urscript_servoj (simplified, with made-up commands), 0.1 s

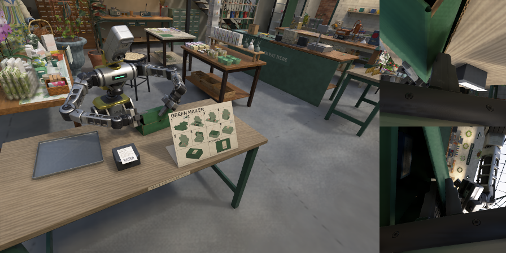R joints 69 44 -78 86 -19 53 155, 479 -35 124, -7 99 -10, -41 6 91, 10. L joints 96 20 -97 54 -42 80 116, 544 35 125, -20 -63 -75, 98 -12 -16, 0. Torso joints 298. Base. Camera 1441 -653 806, -56 61 -56, 70 71 7
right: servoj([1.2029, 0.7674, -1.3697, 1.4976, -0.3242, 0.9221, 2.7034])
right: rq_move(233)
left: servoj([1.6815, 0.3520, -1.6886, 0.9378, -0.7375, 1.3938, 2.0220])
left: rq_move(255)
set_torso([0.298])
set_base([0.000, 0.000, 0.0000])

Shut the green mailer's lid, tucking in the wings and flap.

right: servoj([1.1728, 0.7411, -1.3762, 1.4373, -0.2730, 0.9430, 2.7463])
right: rq_move(255)
left: servoj([1.6694, 0.3040, -1.6943, 0.8545, -0.7482, 1.4198, 1.9852])
set_base([0.000, 0.000, -0.0002])
